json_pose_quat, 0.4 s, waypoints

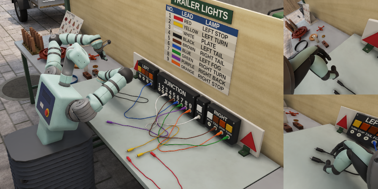R 476 208 845, -11 47 -88, 97 23 0, 11, tips 14 23 91, 14 56 92, 5 36 63. L 540 314 991, 33 -30 -90, -16 -95 26, 12, tips 15 -22 90, 14 -57 91, 5 -37 62. Base. Camera -385 -1573 1918, 47 73 -50, 84 -54 0
{"right": {"position": [0.476, 0.208, 0.845], "rotation": [0.196, -0.600, -0.760, -0.153], "gripper": 0.011, "thumb": [0.014, 0.023, 0.091], "index": [0.014, 0.056, 0.092], "middle": [0.005, 0.036, 0.063]}, "left": {"position": [0.540, 0.314, 0.991], "rotation": [0.144, 0.972, -0.057, 0.177], "gripper": 0.012, "thumb": [0.015, -0.022, 0.090], "index": [0.014, -0.057, 0.091], "middle": [0.005, -0.037, 0.062]}, "base": [0.000, 0.000, 0.000]}

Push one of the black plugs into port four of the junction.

{"right": {"position": [0.466, 0.242, 0.799], "rotation": [0.206, -0.548, -0.798, -0.143], "gripper": 0.010, "index": [0.014, 0.056, 0.091]}, "left": {"position": [0.540, 0.313, 0.992], "index": [0.014, -0.056, 0.091], "middle": [0.005, -0.037, 0.063]}}
